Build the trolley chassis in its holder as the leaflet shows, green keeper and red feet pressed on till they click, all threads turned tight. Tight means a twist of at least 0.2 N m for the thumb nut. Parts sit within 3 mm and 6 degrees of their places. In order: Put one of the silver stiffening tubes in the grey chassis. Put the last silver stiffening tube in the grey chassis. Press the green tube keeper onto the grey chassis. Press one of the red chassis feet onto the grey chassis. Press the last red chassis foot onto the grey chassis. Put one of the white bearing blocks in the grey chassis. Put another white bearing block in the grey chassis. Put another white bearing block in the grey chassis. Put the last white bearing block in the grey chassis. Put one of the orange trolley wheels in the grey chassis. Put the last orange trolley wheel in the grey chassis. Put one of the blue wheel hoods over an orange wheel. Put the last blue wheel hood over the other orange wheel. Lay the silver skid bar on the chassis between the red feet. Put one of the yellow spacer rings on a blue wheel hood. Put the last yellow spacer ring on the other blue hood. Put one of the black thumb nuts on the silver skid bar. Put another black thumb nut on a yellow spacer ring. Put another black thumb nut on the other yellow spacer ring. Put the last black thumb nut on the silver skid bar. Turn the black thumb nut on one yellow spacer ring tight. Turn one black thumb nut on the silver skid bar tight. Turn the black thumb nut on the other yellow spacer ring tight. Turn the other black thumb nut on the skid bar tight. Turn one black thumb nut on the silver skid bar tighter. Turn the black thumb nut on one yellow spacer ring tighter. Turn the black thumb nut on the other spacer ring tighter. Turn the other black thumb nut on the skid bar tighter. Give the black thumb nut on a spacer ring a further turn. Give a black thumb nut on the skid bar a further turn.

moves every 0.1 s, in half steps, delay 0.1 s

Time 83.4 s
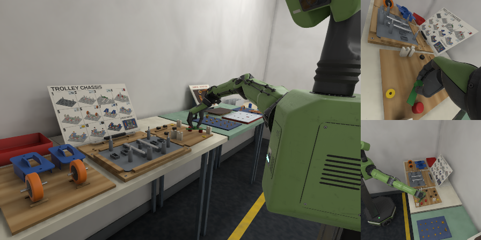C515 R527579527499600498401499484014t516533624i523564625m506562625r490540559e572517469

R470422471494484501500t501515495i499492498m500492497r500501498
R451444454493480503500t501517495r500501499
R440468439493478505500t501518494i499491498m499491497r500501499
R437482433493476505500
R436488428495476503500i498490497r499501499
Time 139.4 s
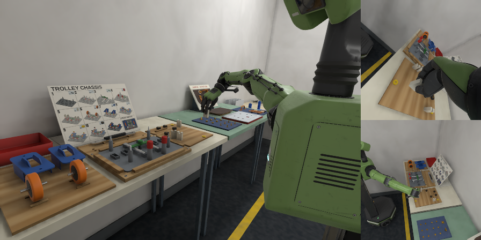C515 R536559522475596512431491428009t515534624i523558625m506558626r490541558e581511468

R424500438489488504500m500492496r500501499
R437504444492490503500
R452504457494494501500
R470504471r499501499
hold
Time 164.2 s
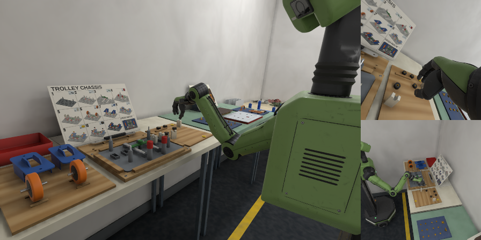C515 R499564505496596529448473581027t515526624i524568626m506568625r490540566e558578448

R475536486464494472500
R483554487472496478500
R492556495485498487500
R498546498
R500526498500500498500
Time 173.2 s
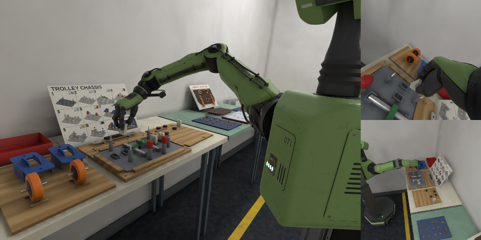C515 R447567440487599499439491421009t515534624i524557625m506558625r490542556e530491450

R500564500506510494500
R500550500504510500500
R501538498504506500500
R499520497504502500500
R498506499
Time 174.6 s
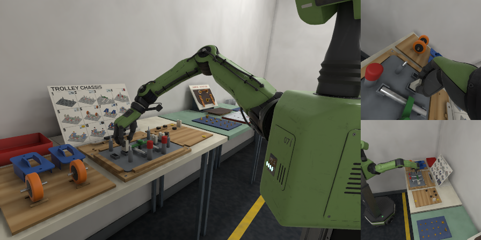C515 R448580441489599505434497425009t515534624i524557625m506558625r490542556e527495450

R503508499
R501508498500502500500
R499508497502502501500
R501508498
hold
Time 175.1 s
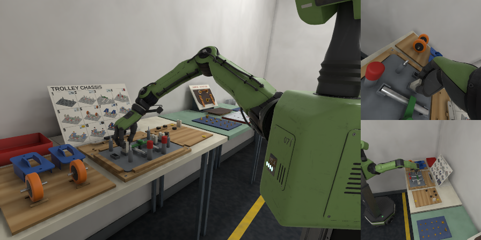C515 R448582440489599506432496426009t515534624i524557625m506558625r490542556e527495450

hold
hold
R500508500502500501500
R500514500504502502500
R500510500
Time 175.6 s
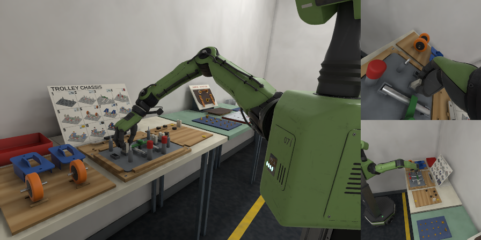C515 R448584441488599507432497427009t515534624i524557626m506558625r490542556e527496451

hold
hold
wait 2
Rt501509497i499495498m500496498
Rt501500500i500499500m500499500
Rt500499500i500501500m500501500
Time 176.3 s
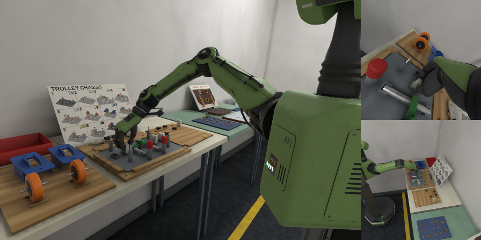C515 R448584441488599507432497427010t515533624i524558626m506559625r490542556e527496451

Rt500498500i500503500m500503500
Rt500497500i500504500m500504500
Rt500493500i500508500m500507500r500499503
Rt500495500r500499505
R501500498t500498500m500503500r500499506
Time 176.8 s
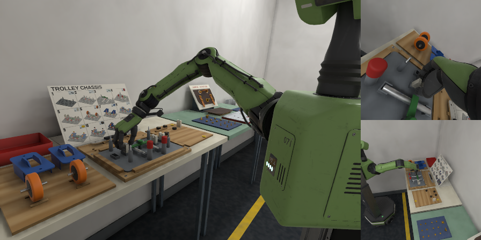C515 R448584441488599507432497427022t515528624i524565626m506565625r490541557e527496451

Rr500499506
Rr500499505
R500484500498496499500
R499454502494490499500
R494430511491492504500r500500501
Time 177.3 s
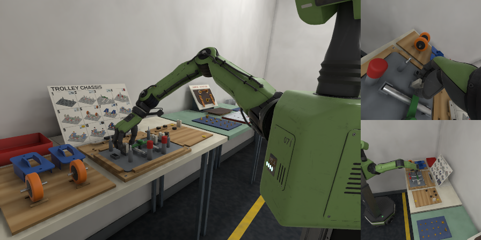C515 R448582441488599506433496425025t515527624i524567626m506567625r490540565e528495451

R486416526493500510500
R477428547495512518500
R468456564498526529500
R464478576500536534500
R465488581503542533500
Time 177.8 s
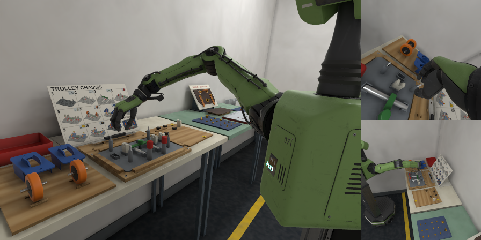C515 R441565452471596504428481433025t515527624i524567626m506567625r490540566e537497456

R468492580506544531500
R472492581509544530500
R480492583513544527500
R489492583514546525500
R497492582514546524500
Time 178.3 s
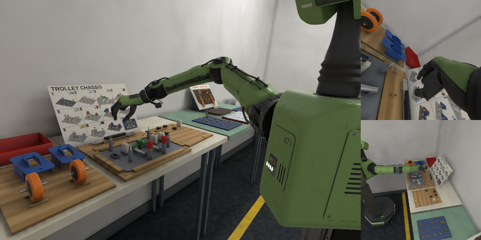C515 R434562479451582530414461468025t515527624i524567626m506567625r490540566e544505461

R505492580516546520500
R514492580517548518500
R524492579518548517500
R533492577519548515500
R543490576518548512500
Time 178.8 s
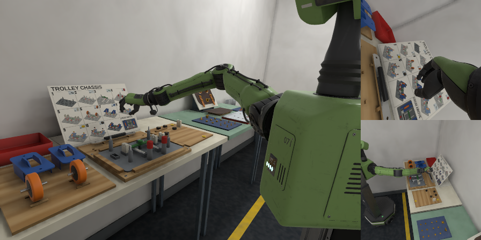C515 R438559500458569559414450497025t515527624i524567626m506567625r490540566e547511463

R553488574518548512500
R561486572516550513500
R569486571512550516500
R572486568506548519500
R574490565498544524500
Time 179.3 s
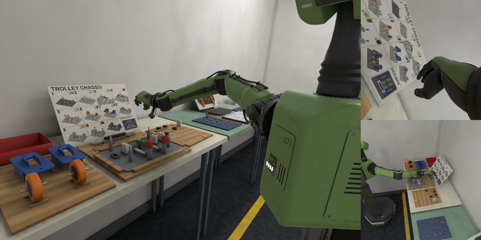C515 R457555522485555582429436530025t515527624i524567626m506567625r490540566e551518465

R574494560492542527500
R567498557486538531500
R558502552482536533500
R551504548479534534500
R546506545479534534500
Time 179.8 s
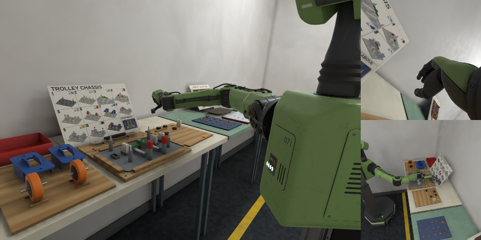C515 R474555536496563578462427557025t515527624i524567626m506567625r490540566e558536467

R545508543478534533500
R542508541478534532500
R541510538477534531500
R542510536475534530500
R540510535473534529500
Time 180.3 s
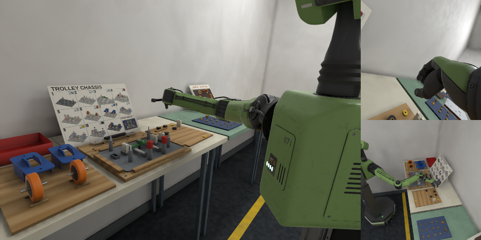C515 R485559547497578562507438578025t515527624i524567626m506567625r490540566e551548464

R540512531471534528500
R542512527470532527500
R541512525469530529500
R543514521469528529500
R545514517469528529500
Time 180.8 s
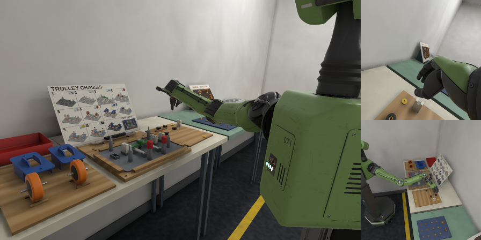C515 R497563555487592536548474584025t515527624i524567626m506567625r490540566e539545462

R543528514470524527500
R534552509474520522500
R520560504481516515500
R509554500e490498497
R503536499e496516498
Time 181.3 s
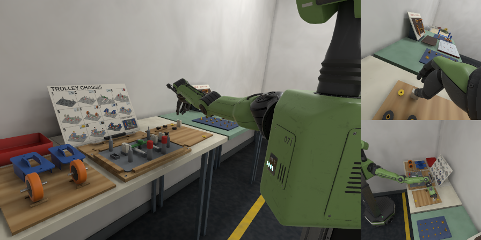C515 R504574556475595520563501577025t515527624i524567626m506567625r490540566e535538461

R501516498
hold
R503498499500500500500
R501498498
hold
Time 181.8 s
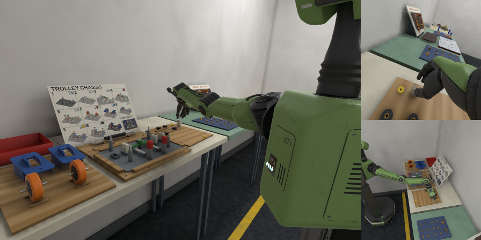C515 R504578556476595520564500577025t515527624i524567626m506567625r490540566e535540461

hold
hold
R496468503504498500500t500499500m500501500
R487440507512496502500
R470438518525490504500
R449452527537484507500
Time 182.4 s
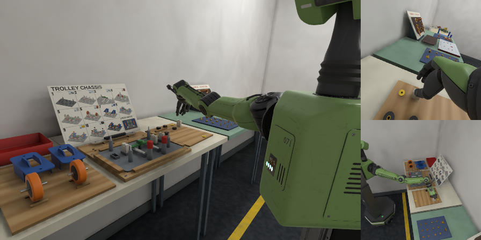C515 R502569558474593526562496579026t515526624i524567626m506568625r490540566e536540462

R438470530545480509500
R437486528545476509500
R441492521543472509500
R445492514542470511500
R450494505537466511500
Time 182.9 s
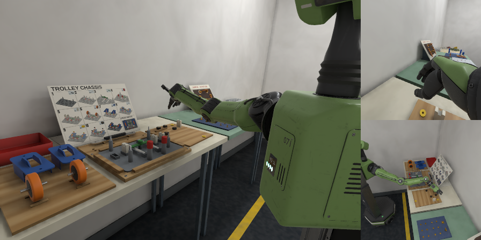C515 R486563566459575553545466583026t515526624i524567626m506568625r490540566e541548462

R458496498535462507500
R467496494529458504500
R474494488527456501500
R482494483522454498500
R489496478519452494500
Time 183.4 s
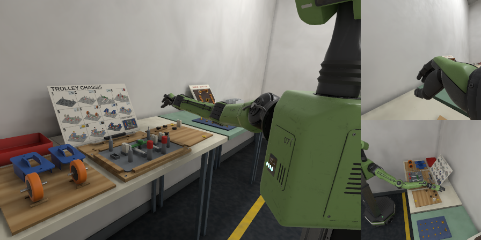C515 R475561564434556549511442581026t515526624i524567626m506568625r490540566e552548464

R498496474515452490500
R503496470510452485500
R507496463506452480500
R509498457499454477500
R509500455495456472500
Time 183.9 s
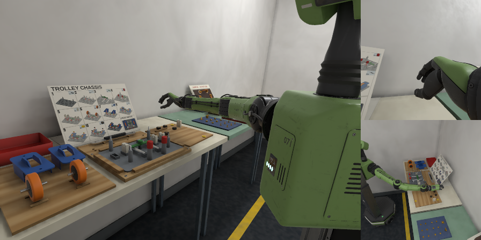C515 R475560555426563525471437572026t515526624i524567626m506568625r490540566e558538467

R507502449491460470500
R506502446486462467500
R505504444483466464500
R504504441481470463500
R504506438480472462500
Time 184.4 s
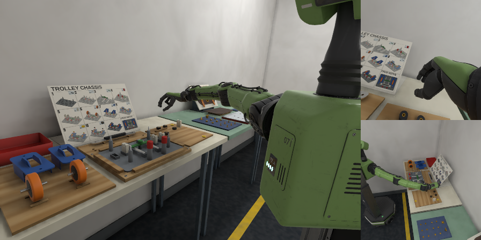C515 R477562540445583493431460561026t515526624i524567626m506568625r490540566e552524466

R503508440480478462500
R503508445481484465500
R501506455484488471500
R501504469489492478500
R502500483495496488500
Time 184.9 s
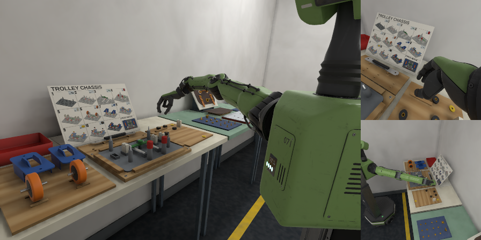C515 R479565525476592470415495552026t515526624i524567626m506568625r490540566e542519464

hold
hold
hold
B500500499
B500500495
B500500489
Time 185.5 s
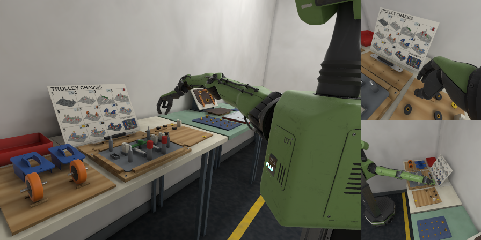C515 R480565524480593469414498551026t515526624i524567626m506568625r490540566e542519464

B500500482
B500500476
R502500501 B500500471
B500500466
R502500501 B500500460
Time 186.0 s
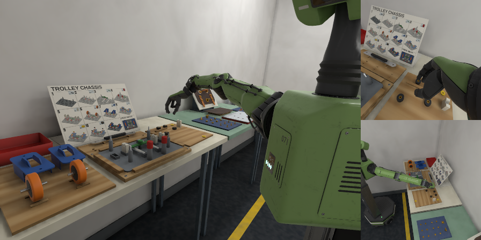C515 R496565532477593471419498558026t515526624i524567626m506568625r490540566e554519467

B500500455
R503500499 B500500450
B500500445
R502498501 B500500441
R502498500 B500500437
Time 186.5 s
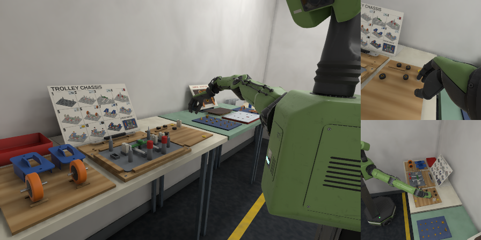C515 R534565545472593475431498572026t515526624i524567626m506568625r490540566e580519470

B500500433
B500500430
B500500427
B500500424
B500500421
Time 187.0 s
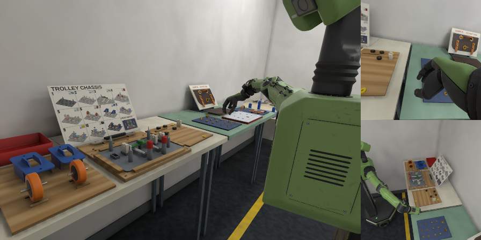C515 R590565550466593484453498588026t515526624i524567626m506568625r490540566e615520465

R502500498 B500500419
B500500417
B500500416
R500498500 B500500416
B500500416
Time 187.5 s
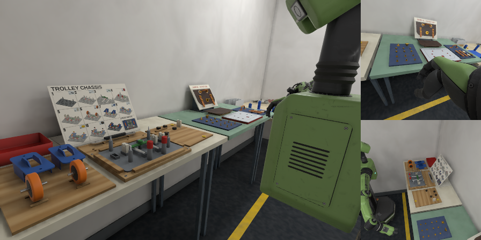C515 R655565537463593495482498598026t515526624i524567626m506568625r490540566e653520448

B500500415
B500500415
B500500416
B500500418
B500500420
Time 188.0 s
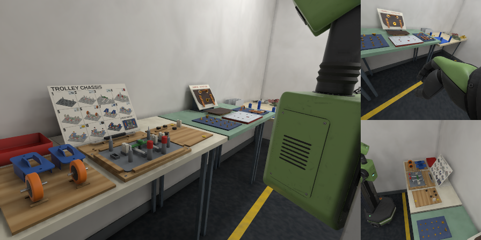C515 R714565504463593507514498599026t515526624i524567626m506568625r490540566e684520420

B500500422
B500500424
B500500427
B500500430
B500500434
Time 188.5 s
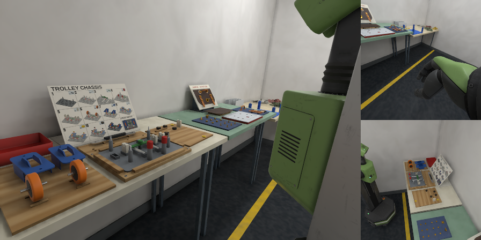C515 R756565459467593517542498591026t515526624i524567626m506568625r490540566e702520388

R497498501 B500500439
B500500443
R498500504 B500500447
B500500452
B500500457
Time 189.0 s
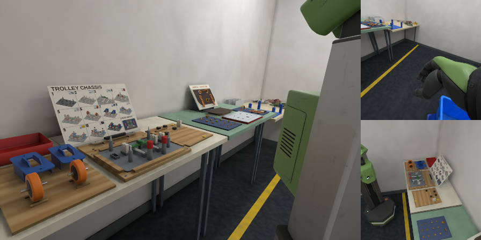C515 R778565418471593524561498579026t515526624i524567626m506568625r490540566e710519361

B500500462
B500500467
B500500473
R499498502 B500500479
B500500485
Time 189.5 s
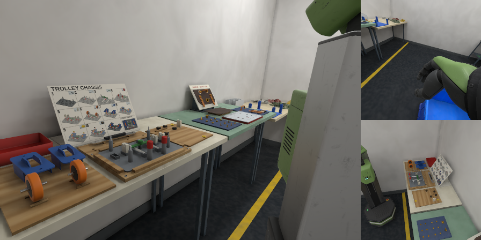C515 R786565392475593528571498571026t515526624i524567626m506568625r490540566e712519346

R497500503 B500500491
R497500503 B501500496
B508500499
B522500501
B537500501
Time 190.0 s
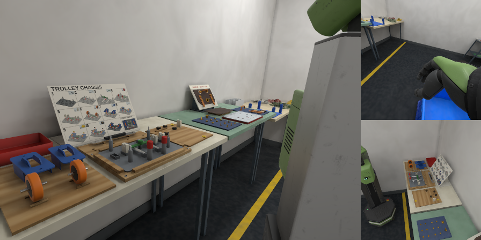C515 R788564390476593529572498569026t515526624i524567626m506568625r490540566e713519348

B548500501
B554500500
B555500500
B551500500
B542500500
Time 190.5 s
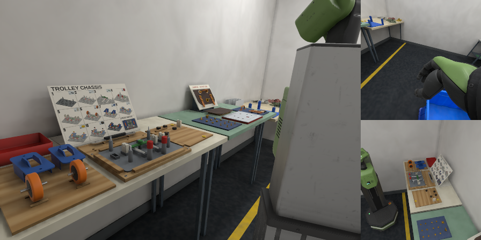C515 R796565419475593528572498569026t515526624i524567626m506568625r490540566e721519375

B529500500
B514500500
B503500502
B499500507
B499500514
